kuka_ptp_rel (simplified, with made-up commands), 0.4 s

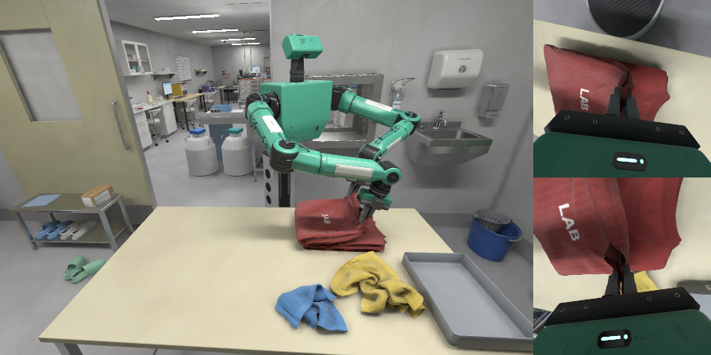R joints 73 17 -90 74 -104 97 -89, 625 -99 118, -15 -23 -96, 53 80 -28, 7. L joints 74 26 -97 105 83 -68 44, 467 5 121, -15 -23 -96, 54 79 -28, 8. Torso joints 739. Base. Camera 1119 -814 679, -79 45 -42, 51 86 -4

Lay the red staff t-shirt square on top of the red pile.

R: PTP_REL {A1 -0.10, A2 -4.49, A3 -1.38, A4 -6.55, A5 0.00, A6 1.74, A7 -1.99}
R: GRIP(5.4)
L: PTP_REL {A1 -1.88, A2 2.81, A3 0.84, A4 -1.51, A5 2.61, A6 2.91, A7 -5.44}
L: GRIP(5.0)
SET_torso({t1 -1.2})
